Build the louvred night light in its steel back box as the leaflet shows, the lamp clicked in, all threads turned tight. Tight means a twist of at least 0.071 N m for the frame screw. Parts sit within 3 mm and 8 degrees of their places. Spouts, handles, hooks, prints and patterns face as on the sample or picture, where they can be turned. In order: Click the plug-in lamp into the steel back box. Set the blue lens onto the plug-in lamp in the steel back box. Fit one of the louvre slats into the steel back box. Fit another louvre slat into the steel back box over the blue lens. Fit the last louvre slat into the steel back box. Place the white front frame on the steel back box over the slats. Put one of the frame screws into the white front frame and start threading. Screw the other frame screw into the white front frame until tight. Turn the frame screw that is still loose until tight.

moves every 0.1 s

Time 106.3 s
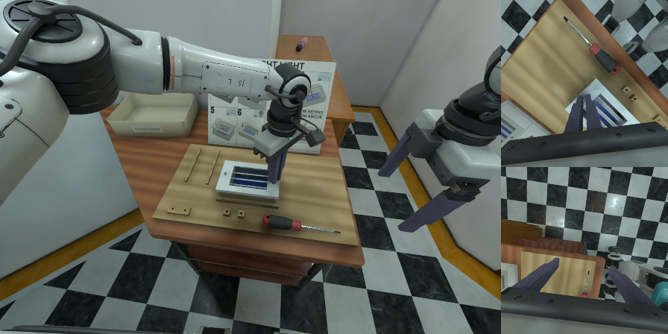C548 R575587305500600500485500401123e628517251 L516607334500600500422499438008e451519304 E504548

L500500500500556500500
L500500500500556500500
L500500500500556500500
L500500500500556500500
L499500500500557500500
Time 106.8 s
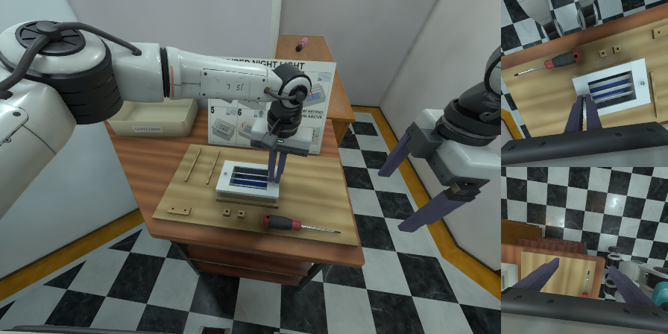C548 R575587305500600500485500401123e628517251 L516607334499600500408499539008e449523305 E504548

L499500500500557500500
L499500500500556500500
L499500500500556500500
L499500500500556500500e500502501
L499500500500556500500
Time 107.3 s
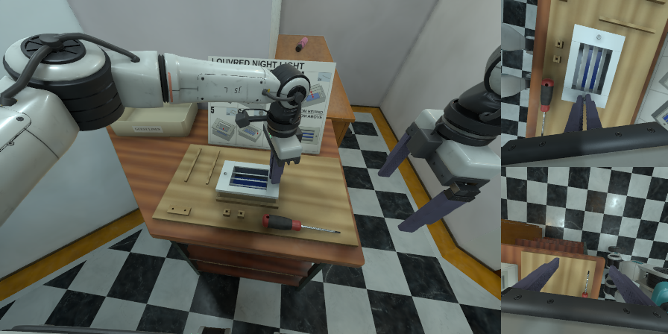C548 R575587305500600500485500401123e628517251 L516607334500600501490499599008e448526306 E504548

L499500500500557500500
L499500500500557501500
L499500500500556501500
L499500500500556500500
L499500500500556500500
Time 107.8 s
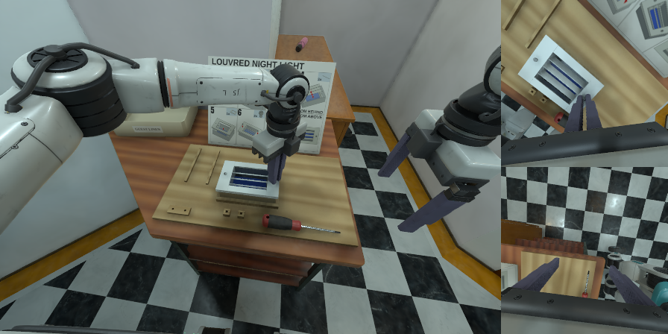C548 R575588305500600500485500401123e628517251 L516607334501600500583499557008e447528306 E504548

L499500500500556500500
L499500500500556500500
L500500500500557500500
L500500500500557500500
L500500500501556500500
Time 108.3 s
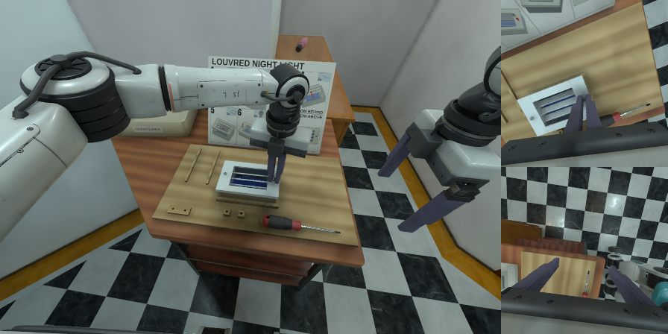C548 R575587305500600500485500401123e628517251 L516607334500600500589499455008e447531306 E504548

L500500500501553500500e500499500
L500500500500540500500
L500500500500524500500
L500500500500511500500
hold
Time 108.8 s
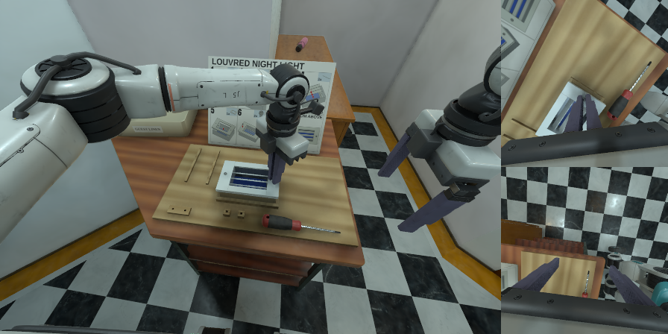C548 R575587305500600500485500401123e628517251 L516607334500600500554500416008e447531306 E504548

hold
L500500500500499500510
L500500500500498500506
L500500500500492500500
L500500500500483500500
L500500500500466500500
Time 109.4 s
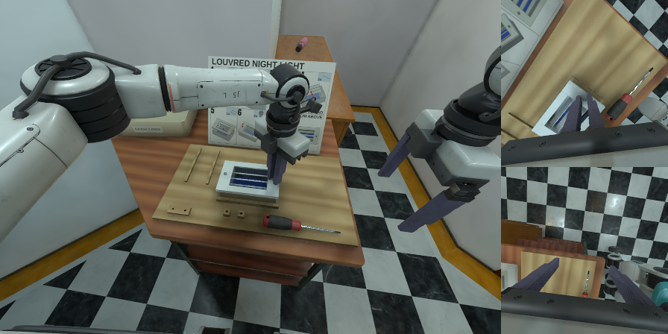C548 R575587305500600500485500401123e628517251 L516607334500600500565500424014e447531306 E504548

L500500500500450500500
L500500500500443500500
L500500500500442500500
L500500500500442500500
L500500500500442500500e501493499
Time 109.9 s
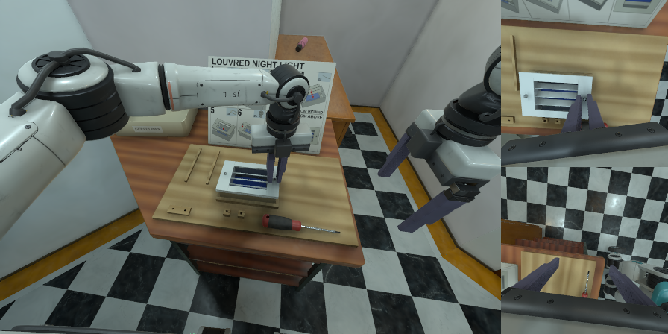C548 R575587305500600500485500401123e628517251 L516607334500600500599500517014e447530306 E504548

L500500500500442500500
L500500500500442500500
L500500500500442500500
L500499500500442499500
L501499500500442499500
